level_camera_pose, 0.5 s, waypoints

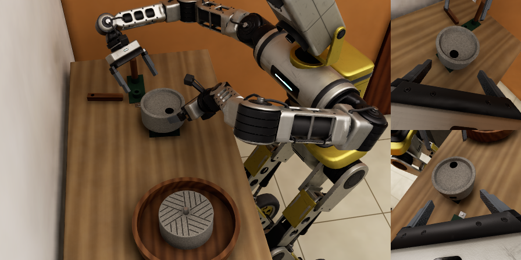R -175 965 1144, 52 70 -49, -68 -1 -73, 110. L -27 964 1005, -51 71 49, 69 0 73, 110. Base. Camera 1091, 0 72 69, 100 0 0
R456741536552570451432499427110 L493741501449571549569500573110 B500500500

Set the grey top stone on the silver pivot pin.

R457743536551570451431500427110 L492743502449571549569500573110
